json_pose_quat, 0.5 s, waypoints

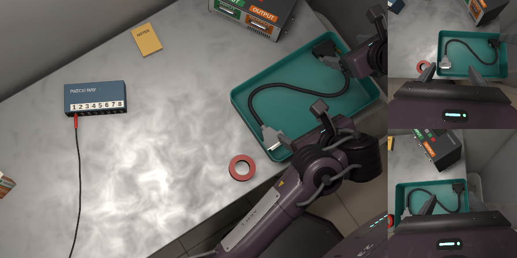R 402 -329 149, 52 -4 -85, -7 -100 0, 80. L 326 -141 155, 53 -6 -85, -13 -99 -1, 80. Base. Camera 254 189 1177, 20 -15 -97, -61 -79 0
{"right": {"position": [0.402, -0.329, 0.149], "rotation": [0.010, 0.962, -0.035, 0.272], "gripper": 0.080}, "left": {"position": [0.326, -0.141, 0.155], "rotation": [0.014, 0.959, -0.062, 0.275], "gripper": 0.080}, "base": [0.000, 0.000, 0.000]}

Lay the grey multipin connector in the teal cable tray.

{"done": true}
